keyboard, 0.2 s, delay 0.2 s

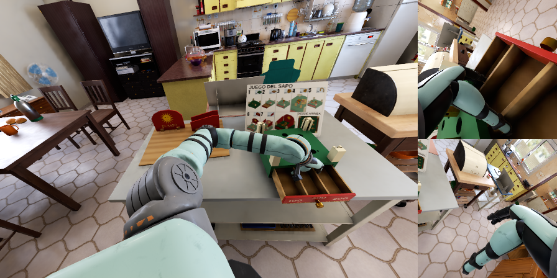R 397 41 -28, 0 100 0, 90 0 44, 81, tips 13 -10 103, 18 89 104, 3 90 105. L 333 505 349, 4 97 24, -100 4 1, 81, tips 12 10 103, 17 -87 105, 3 -86 106. Base. Head 64 36. Camera 575, -8 63 77, 99 12 0

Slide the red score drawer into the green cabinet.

L> a1 r7 s42 i1 e2 j1 thumb 1 0 0 index 0 -2 -1 middle 0 -2 -1
